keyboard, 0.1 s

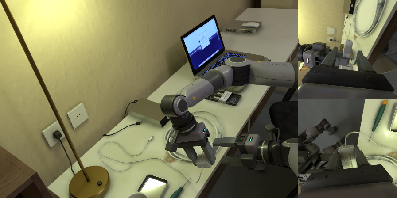R 54 651 578, 31 94 -17, -86 35 36, 46. L 113 640 593, -79 34 50, 28 94 -20, 60. Camera 780, -10 56 82, 98 18 0

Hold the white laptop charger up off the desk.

R> x10
